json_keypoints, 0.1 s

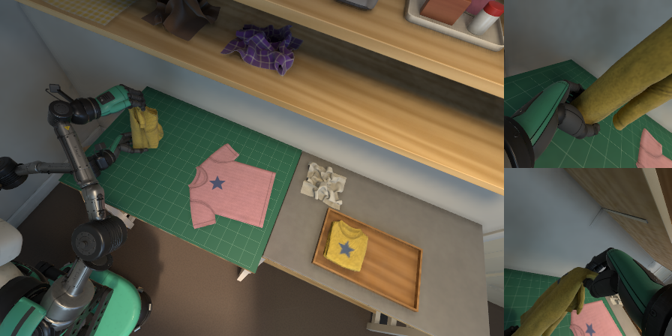R 732 -116 353, 51 -15 -85, 77 -37 53, 0, tips 16 46 120, 21 62 125, 3 61 125, -13 57 122, -27 58 109. L 729 -71 100, 64 -65 -42, -71 -70 1, 53, tips 15 -14 125, 21 -82 125, 4 -82 126, -12 -81 122, -28 -84 109. Base. Camera 325 -625 1007, 48 9 -87, 39 -91 12
{"right": {"points": [670.6, -98.7, 455.0, 724.3, -112.6, 348.1, 739.9, -120.1, 358.9], "thumb": [16.3, 46.2, 120.5], "index": [20.8, 62.3, 125.4], "middle": [3.5, 60.8, 124.6], "ring": [-12.6, 56.6, 121.6], "little": [-27.1, 58.1, 109.2]}, "left": {"points": [653.1, 6.8, 151.2, 703.5, -96.4, 100.8, 755.3, -45.0, 100.1], "thumb": [15.3, -13.7, 124.8], "index": [21.0, -81.7, 125.1], "middle": [3.9, -81.6, 125.5], "ring": [-12.5, -81.5, 121.7], "little": [-27.7, -83.8, 109.2]}, "base": [0.0, 0.0, 0.000]}

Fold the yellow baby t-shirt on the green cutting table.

{"right": {"points": [670.5, -98.6, 455.3, 724.3, -112.5, 348.5, 739.6, -119.9, 359.0], "thumb": [18.1, 58.8, 115.3], "index": [20.2, 47.9, 120.1], "middle": [3.9, 55.2, 122.3], "ring": [-12.6, 57.1, 121.5], "little": [-27.1, 58.0, 109.2]}, "left": {"points": [653.1, 6.8, 151.3, 705.5, -94.3, 100.8, 753.3, -46.9, 100.2], "thumb": [15.3, -19.8, 124.3], "index": [21.0, -78.1, 125.2], "middle": [3.9, -80.3, 125.5], "ring": [-12.7, -76.0, 121.7], "little": [-27.6, -77.8, 109.1]}}
